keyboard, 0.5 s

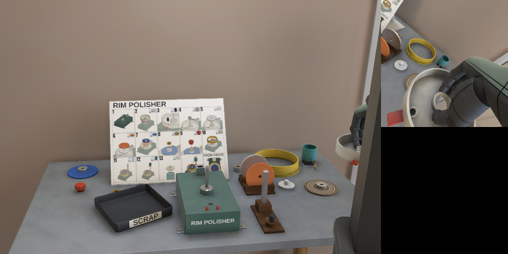R 504 452 1113, 0 100 0, -16 0 99, 38, tips 20 25 149, 28 82 150, 5 82 150, -16 76 145. Base. Camera 643, 0 34 94, 100 -1 0

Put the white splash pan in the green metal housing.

> a2 x14 B 0 0 10.7
